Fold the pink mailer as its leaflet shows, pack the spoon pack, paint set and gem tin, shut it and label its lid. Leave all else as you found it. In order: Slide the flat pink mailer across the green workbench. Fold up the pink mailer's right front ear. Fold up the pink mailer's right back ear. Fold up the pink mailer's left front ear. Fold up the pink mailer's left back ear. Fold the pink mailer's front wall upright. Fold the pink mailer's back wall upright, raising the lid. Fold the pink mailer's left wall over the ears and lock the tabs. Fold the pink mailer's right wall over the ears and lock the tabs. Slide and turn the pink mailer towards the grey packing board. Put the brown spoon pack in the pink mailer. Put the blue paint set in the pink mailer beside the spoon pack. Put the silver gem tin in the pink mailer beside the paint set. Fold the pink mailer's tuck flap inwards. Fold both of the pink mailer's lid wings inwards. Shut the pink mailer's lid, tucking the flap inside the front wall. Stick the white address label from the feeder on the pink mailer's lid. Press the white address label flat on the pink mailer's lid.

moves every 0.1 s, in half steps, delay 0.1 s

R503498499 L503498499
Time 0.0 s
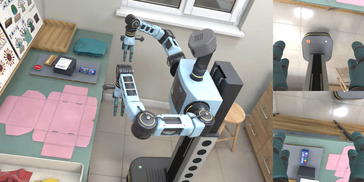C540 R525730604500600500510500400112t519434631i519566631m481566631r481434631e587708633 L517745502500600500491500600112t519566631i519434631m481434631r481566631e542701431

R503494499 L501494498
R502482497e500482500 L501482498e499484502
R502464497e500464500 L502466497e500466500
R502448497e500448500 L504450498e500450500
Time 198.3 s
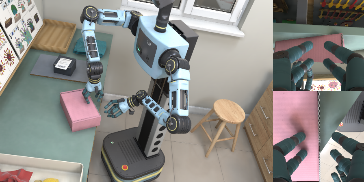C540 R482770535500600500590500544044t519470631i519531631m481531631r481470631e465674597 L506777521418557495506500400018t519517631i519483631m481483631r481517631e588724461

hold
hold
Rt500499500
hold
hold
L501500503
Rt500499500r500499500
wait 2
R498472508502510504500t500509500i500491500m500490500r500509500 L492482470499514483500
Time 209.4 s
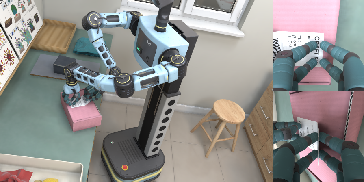C540 R474769534436570469563571531000t519494629i519506629m481505630r481494630e469675586 L453770524500600500410500456003t519510631i519490631m481490631r481510631e520700489

R501498498t500502499i500496498m500496498r500505498 Li500499501
R498496499t500499500i500501500m500501500r500499500
R497494498t500497500i500503500m500503500r500497500 Lr500501501
R497494498t500499500i500500499m500501500r500499500
R497494498t500498500i500502500m500502500r500498500 Lt500501501i500498501m500499501
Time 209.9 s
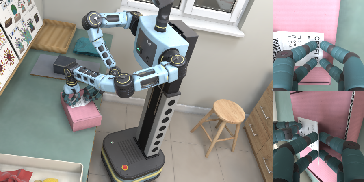C540 R474768534436570469563571531000t519492630i519508630m481507630r481492630e469675587 L453770524500600500410500456003t519510631i519490631m481490631r481510631e520700489

R497496498t500495500i500505500m500508500r500494500
R498496499t500494501i500506501m500510500 Lr500502500
R503498499t500494501i500507501m500511500r500493500 Lt499502501
R513498505t500495501i500505501m500510500 Li500498501
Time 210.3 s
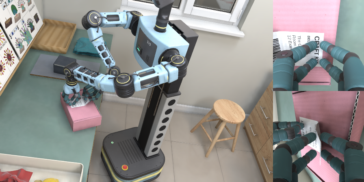C540 R473767534436570469563571531010t519487630i519513630m481514630r481487630e469674587 L453770524500600500410500456003t519510631i519490631m481490631r481510631e520700489

R524496510t500496501i500505501m500508501r500496501
R536490517m500505500 Lr500499500
R544482524t500493500i500508500m500509499r500493500 Lr500499500
R537466548500500496500t500486500i500518500m500518498r500485500 Lm500501500
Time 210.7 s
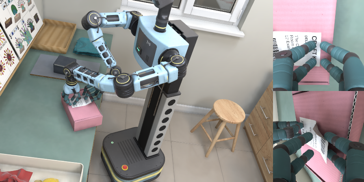C540 R477766536436570469563571531023t519481631i519520631m481523632r481481631e469674586 L453769525500600500410500456007t518510631i519487632m481489632r481511631e520699489

R521448571503498490500t500487500i500519499m500518498 L501506498i500502500
R482432592511494481500i500512499m500514498 L501494498t501500500i500503500
R447426599518490471500t500495500i500504500m500511498r500494500e474396680 L508484502t501499499i500504500
R421422597523488462500t500492500i500504500m500512498r500492500e490418734 L540482519i500503500
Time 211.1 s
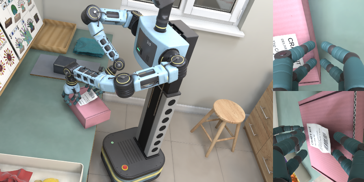C540 R477758548442576471567565535051t519469631i519536631m481539630r481469631e465661604 L453769524500600500410500456007t518511632i519488632m481489631r481510631e520699488

R409420585526486457500i500503500m500509499e514460744 L572492536
R402422570528484454500i500502500m500498501e530500710 L568512531
R400424554527484451500m500493502e530526644 L539524516i500500499
R412438538524486456500m500492502e517530580 L512520503
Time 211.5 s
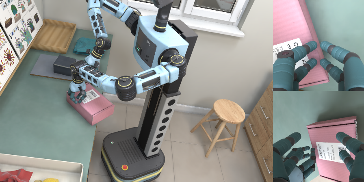C540 R461744563466592481577539550061t519461631i519539631m481546629r481462631e469658642 L463769529499600500410499456004t519510631i519490632m481490631r481510631e523700482

R432454527518490466500
R460474516511494481500 L501496498i500498500
R481488508505498491500 L507484500498500499500
L537482515
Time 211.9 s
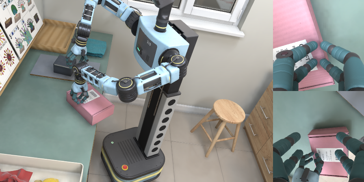C540 R450737568486598489580518558061t519461631i519539631m481539631r481462631e470661646 L464769529500600500410500456004t519510631i519490631m481490631r481510631e523700482

L569490532e512496477
L565510527
L537524515
L511524504
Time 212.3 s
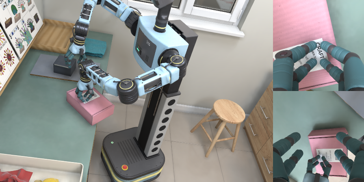C540 R450737568486598490580518558061t519461631i519539631m481539631r481462631e470660647 L472769534499600499410499456005t519510631i519489631m481490631r481510631e525701479

L502510501t500502500i500498500m500497500r500502500
L503488499t500503501
L504464493t500508501i500494501m500492500r500508501
R503498499 L515442455505492503500t500520500i500483500m500481499r500520500
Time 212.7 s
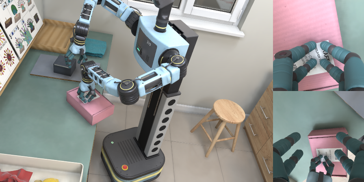C540 R450737568486598490580517558061t519461631i519539631m481539631r481462631e470661646 L473769534500600499410500456008t519512631i519488631m481488631r481512631e525700479

L530432415509484505500t500528500i500472500m500472500r500529500
L542430380512478507500r500523500
L546426365512476507500e602464393
L547426360512474507500e615460401
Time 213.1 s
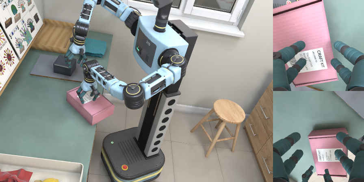C540 R450737568486598490580518558061t519461631i519539631m481539631r481462631e470660646 L477757519495600505415499448060t519539631i519463631m481463631r481538631e538695461

L547426360512474507500t500501500
L546428365512474507500
L545430371512476507500
L538442390510480506500
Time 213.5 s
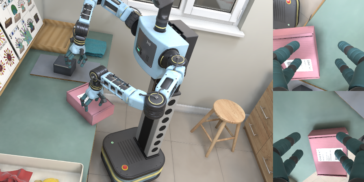C540 R450737568486598490580518558061t519461631i519539631m481539631r481462631e470660646 L485744494489599511424499435066t519541631i519459631m481459631r481541631e560689448

L529456417507484504500
L517474452
hold
L503496495
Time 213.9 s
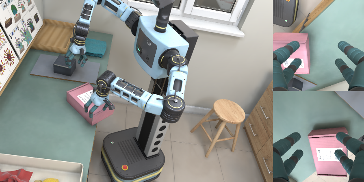C540 R450737568486598490580518558061t519461631i519539631m481539631r481462631e470660646 L490737481485598514430500428066t519541631i519459631m481459631r481541631e570686445

hold
hold
hold
hold
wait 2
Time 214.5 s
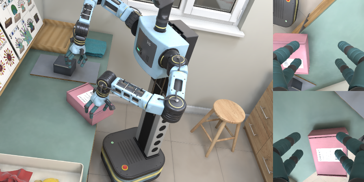C540 R450737568486598490580518558061t519461631i519539631m481539631r481462631e470660646 L490737480485598514430500428066t519541631i519459631m481459631r481541631e570686445

hold
R527514486502496497500t500512500i500488500m500488500r500512500
R556530468506490494500
R589550449509484489500t500512500i500488500m500488500r500512500
R608562437511482486500t500504500i500492500m500492500r500507500
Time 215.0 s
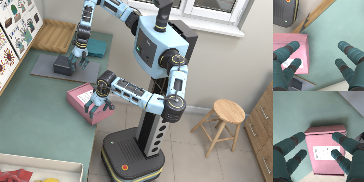C540 R461743562491599493576512563037t519474631i519527631m481528631r481473631e467660639 L490737480485598514430500428066t519541631i519459631m481459631r481541631e570686445

R614576431510484487500t500505499i500494499m500494499r500507499e472518380
R607586434509486489500t500505500i500496500m500496500r500505500e478526377
R587588445t500502499r500503499 L503498502
R561582460t500506498i500490497m500490497r500510497
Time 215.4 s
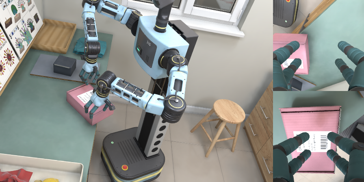C540 R477756552496600498572504569028t519478631i519522631m481523631r481478631e463665618 L490737480485598514430500428066t519541631i519459631m481459631r481541631e570686445

R535572477t500502500i500498500m500498500r500503500
R517562491t500506499i500492498m500492498r500509498
R504554500t500499501i500499501m500499501r500500501
R501544503t500498501i500503501m500502501r500496501
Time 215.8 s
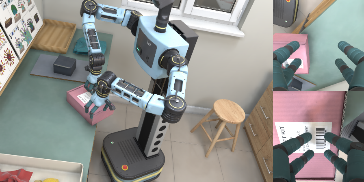C540 R481769548497600498572503569018t519481630i519516630m481517630r481485630e462672610 L490737480485598514430500428066t519541631i519459631m481459631r481541631e570686445

R501526503
R499512502
R492510502500502500500i500504501m500504501r500496501
R480510502500504500500r500496501
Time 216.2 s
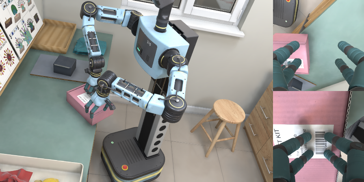C540 R481771548497600498572504569021t519481630i519519630m481519630r481482630e462673610 L490737480485598514430500428066t519541631i519459631m481459631r481541631e570686445

R464510502500508500500t500498501i500504502m500504502r500495501
R450510502500512500500i500503502m500503502e498500511
R441510504500514500500t500497501r500496501
R440512503499514502500r500499501
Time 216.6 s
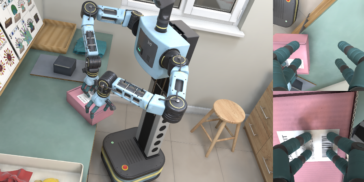C540 R474770548498600498577502564027t518480631i519523632m481524632r481478631e462673611 L490737480485598514430500428066t519541631i519459631m481459631r481541631e570687445

R438512502499514502500m500498501r500501501
R438512502498514503500i500498500r500501500
R438514502500514504500t500501500i500498500m500494500
R441514502500514504500i500497499m500492500
